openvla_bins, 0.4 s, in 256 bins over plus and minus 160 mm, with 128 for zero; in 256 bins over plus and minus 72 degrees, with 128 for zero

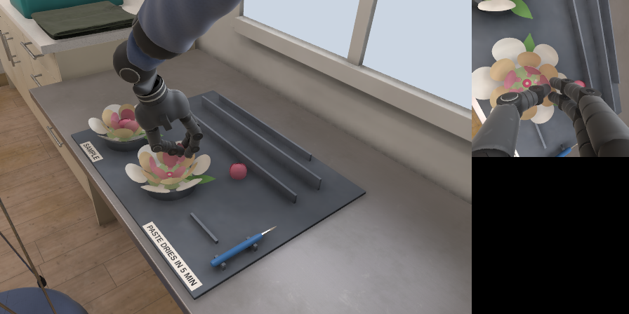R -123 -22 898, 21 56 80, 92 -39 3, 0, tips 0 -11 177, 15 7 178, -15 6 178. Base. Camera 634, 3 -80 -60

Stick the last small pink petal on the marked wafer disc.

127 140 137 127 128 128 0 128 128 128 128 128 128 128 128 128 128 128 128
